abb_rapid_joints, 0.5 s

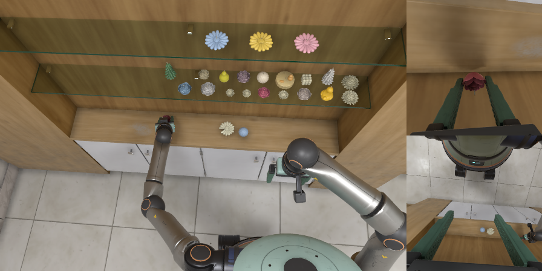R joints 161 3 -111 66 -19 108 -119, 285 2 524, 0 0 -100, 0 100 0, 80. L joints 52 45 -46 57 -135 45 -160, 671 465 56, 68 15 -72, -19 98 2, 42. Torso joints 161. Camera 15 156 1480, 38 9 -92, 8 -99 -6
T_ROB_R: MoveAbsJ [161.3,2.7,-111.3,66.1,-19.3,108.2,-118.7], vmax, fine, tool0;
T_ROB_R: g_MoveTo 80.0;
T_ROB_L: MoveAbsJ [51.7,44.7,-46.1,57.3,-134.8,45.3,-159.7], vmax, fine, tool0;
T_ROB_L: g_MoveTo 41.7;
Set_torso [161.1];

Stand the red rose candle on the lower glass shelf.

T_ROB_L: MoveAbsJ [53.1,45.8,-46.0,59.3,-134.0,47.8,-159.8], vmax, fine, tool0;
T_ROB_L: g_MoveTo 35.8;
